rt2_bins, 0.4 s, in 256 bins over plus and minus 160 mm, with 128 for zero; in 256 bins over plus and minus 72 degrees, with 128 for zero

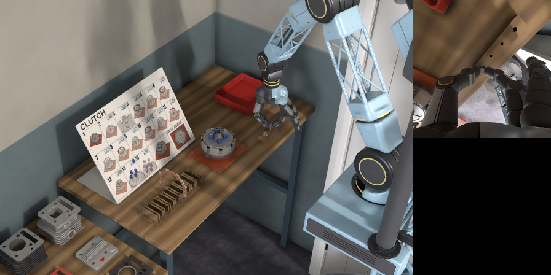R 563 -175 54, -4 -4 -100, -78 -62 5, 7, tips 0 -16 176, 30 100 174, 0 14 178, -30 95 176. Base. Camera -359 1367 1486, 48 -60 -65, -78 -63 1

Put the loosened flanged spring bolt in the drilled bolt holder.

0 128 128 121 128 128 128 255 128 128 128 128 124 130 128 128 128 128 127 128 128 128 128
